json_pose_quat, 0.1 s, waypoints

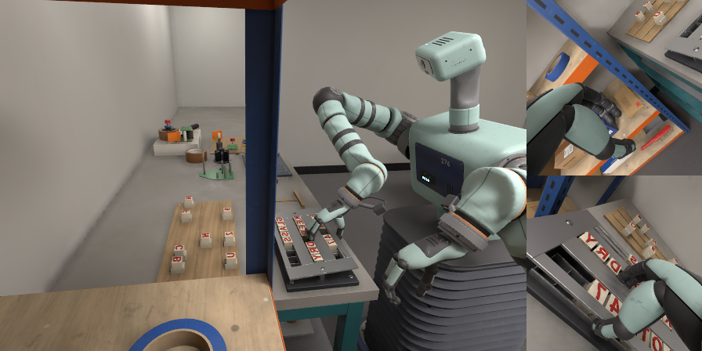R 473 62 25, 3 2 -100, 100 -2 3, 47, tips 12 12 103, 18 73 105, 4 69 105. L 448 349 121, 0 0 -100, -100 0 0, 34, tips 13 -16 104, 18 -63 106, 4 -63 105. Base. Camera 744 680 470, -15 -92 -37, -99 16 2
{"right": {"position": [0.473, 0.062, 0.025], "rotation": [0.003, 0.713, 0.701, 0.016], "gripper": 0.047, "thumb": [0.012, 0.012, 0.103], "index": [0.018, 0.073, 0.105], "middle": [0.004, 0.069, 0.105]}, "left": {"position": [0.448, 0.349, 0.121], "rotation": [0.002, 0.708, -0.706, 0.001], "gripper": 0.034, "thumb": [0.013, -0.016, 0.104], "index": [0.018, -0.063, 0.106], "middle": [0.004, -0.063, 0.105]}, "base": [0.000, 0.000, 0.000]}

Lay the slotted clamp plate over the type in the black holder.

{"right": {"position": [0.473, 0.062, 0.026], "rotation": [0.005, 0.713, 0.701, 0.017], "gripper": 0.033, "thumb": [0.014, 0.038, 0.098], "index": [0.017, 0.050, 0.102], "middle": [0.004, 0.060, 0.103]}, "left": {"rotation": [0.004, 0.707, -0.707, 0.001], "gripper": 0.033, "index": [0.018, -0.062, 0.106]}, "base": [0.000, 0.000, 0.001]}
